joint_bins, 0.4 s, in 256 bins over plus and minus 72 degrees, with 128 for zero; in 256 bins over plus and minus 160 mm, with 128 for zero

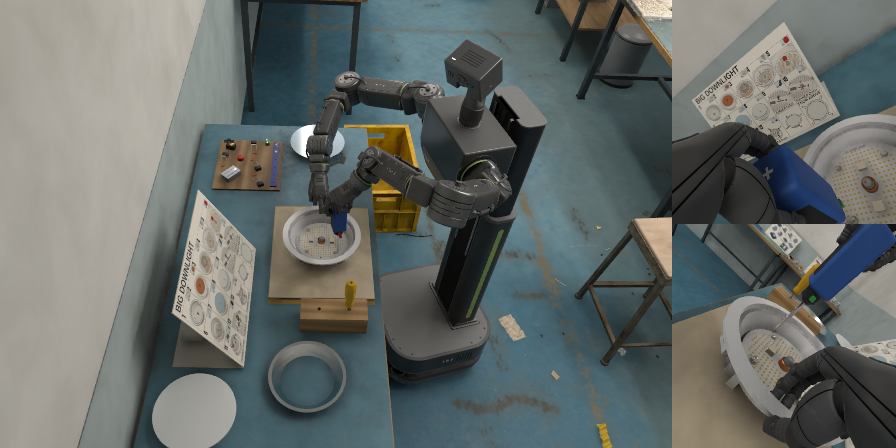R joints 71 51 -85 111 91 -42 -23, 464 -74 75, 4 14 -99, 26 96 15, 14, tips 14 28 104, 20 54 106, 6 55 105, -9 36 47, -18 35 43. L joints 128 35 -117 126 75 -70 98, 465 89 227, 0 -2 -100, -100 -7 1, 35, tips 7 -14 104, 21 -61 105, 7 -63 105, -9 -36 47, -18 -35 42. Torso joints 688. Base. Camera 847 1166 1410, -22 -64 -74, -96 28 5

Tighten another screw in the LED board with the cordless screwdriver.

128 128 128 128 128 128 128 0 128 128 128 128 128 128 128 128 128 128 128 128 128 128 128 129 129 130 128 130 131 122 65 129 128 128 127 129 128 128 128 128 128 128 128 128 128 128 128 128 128 128
